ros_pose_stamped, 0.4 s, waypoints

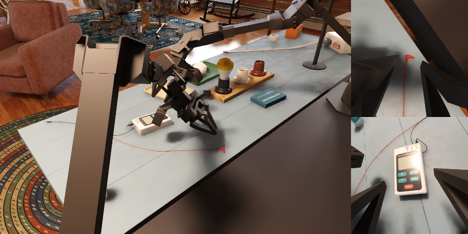R 489 15 82, -7 68 -73, 99 -4 -13, 66. L 278 4 62, -59 -34 -73, -64 75 17, 31. Camera -113 455 492, 65 -53 -55, -65 -76 -3
right_pose: {position: {x: 0.4893, y: 0.0154, z: 0.0822}, orientation: {x: -0.687, y: -0.627, z: -0.220, w: 0.293}}
right_gripper: {position: 0.0660}
left_pose: {position: {x: 0.2783, y: 0.0042, z: 0.0622}, orientation: {x: 0.352, y: -0.862, z: 0.047, w: 0.363}}
left_gripper: {position: 0.0308}

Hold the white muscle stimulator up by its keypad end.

right_pose: {position: {x: 0.4783, y: 0.0232, z: 0.0463}, orientation: {x: -0.727, y: -0.576, z: -0.235, w: 0.291}}
left_pose: {position: {x: 0.2683, y: -0.0020, z: 0.0290}, orientation: {x: 0.366, y: -0.857, z: 0.056, w: 0.359}}
left_gripper: {position: 0.0304}
